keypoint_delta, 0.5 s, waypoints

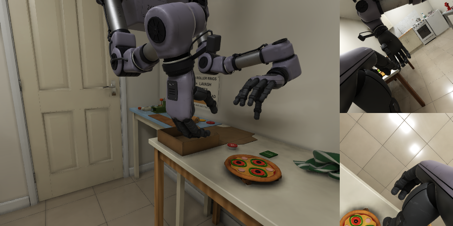R 93 111 427, 67 54 51, -42 84 -33, 41, tips 15 19 124, 23 75 125, 5 75 125, -13 75 122, -34 76 109. L 238 105 547, -38 88 -29, 70 47 53, 96, tips 15 12 123, 26 -105 124, 5 -106 125, -16 -106 122, -40 -102 103. Base. Camera 370, 0 22 98, 100 -2 0

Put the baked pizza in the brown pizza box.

R499500499503496502499503499t500500500i500500500m500501500r500500500l500500500 L499500499 B511425625
